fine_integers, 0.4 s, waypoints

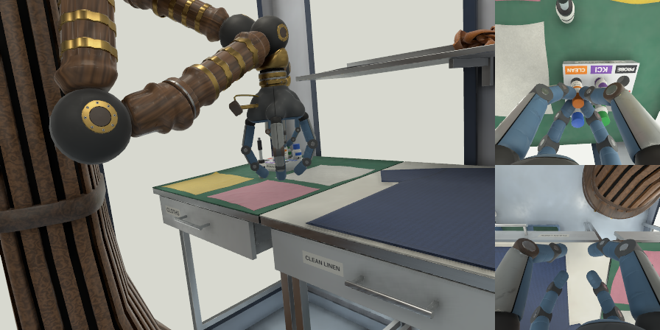R 379 -221 929, 0 0 -100, 41 91 0, 55, tips 0 -37 179, 37 0 179, 0 37 179, -37 0 179. L 642 354 910, -2 5 -100, -91 41 4, 15, tips 0 17 178, 17 0 178, 0 -17 179, -18 0 178. Base. Camera 70 -956 1083, 30 94 -17, 94 -32 -11
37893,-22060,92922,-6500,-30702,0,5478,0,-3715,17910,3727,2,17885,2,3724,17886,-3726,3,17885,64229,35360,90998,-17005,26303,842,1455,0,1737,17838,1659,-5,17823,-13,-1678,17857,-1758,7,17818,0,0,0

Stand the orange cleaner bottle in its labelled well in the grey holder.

37884,-22080,92916,-6501,-30703,-2,5448,0,-3655,17840,3689,2,17937,2,3684,17938,-3688,2,17937,64259,35348,90395,-16988,26283,781,0,0,910,17387,694,2,17337,-149,-585,17264,-725,-4,17338,-8,-18,1
